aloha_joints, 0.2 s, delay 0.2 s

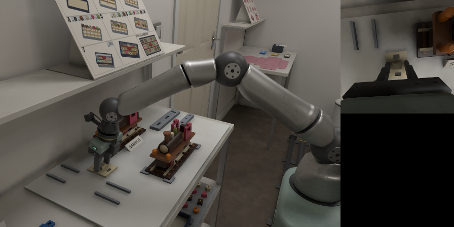R joints -16 53 13 67 -22 49 35, 701 256 33, 26 0 -97, 0 -100 0, 40. Torso joints 454. Base. Camera 165 837 591, 40 -81 -43, -89 -46 4
[-0.278, 0.916, 0.230, 1.170, -0.378, 0.857, 0.619, 0.36, 0.454, 0.000, 0.000, 0.000]

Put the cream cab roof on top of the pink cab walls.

[-0.276, 0.912, 0.233, 1.169, -0.377, 0.861, 0.611, 0.18, 0.454, 0.000, 0.000, 0.000]
